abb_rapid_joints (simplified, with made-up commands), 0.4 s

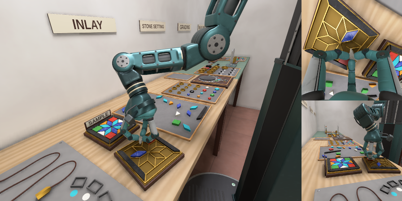R joints -21 13 74 34 -109 52, 373 180 41, 4 7 -100, 88 -48 1, 12, tips 0 -15 136, 14 8 137, -11 6 137. Torso joints 811. Base. Camera 226 534 352, 27 -87 -41, -96 -27 -5
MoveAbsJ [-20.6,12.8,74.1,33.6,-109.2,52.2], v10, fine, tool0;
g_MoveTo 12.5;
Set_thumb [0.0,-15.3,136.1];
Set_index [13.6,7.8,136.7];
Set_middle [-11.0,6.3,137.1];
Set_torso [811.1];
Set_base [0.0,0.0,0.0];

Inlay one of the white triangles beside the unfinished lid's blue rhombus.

MoveAbsJ [-28.9,18.0,66.4,29.2,-109.8,42.6], v150, fine, tool0;
g_MoveTo 0.0;
Set_thumb [0.0,-11.3,134.1];
Set_index [5.6,2.8,130.7];
Set_middle [-2.0,2.3,130.1];
Set_base [-0.2,0.0,0.0];
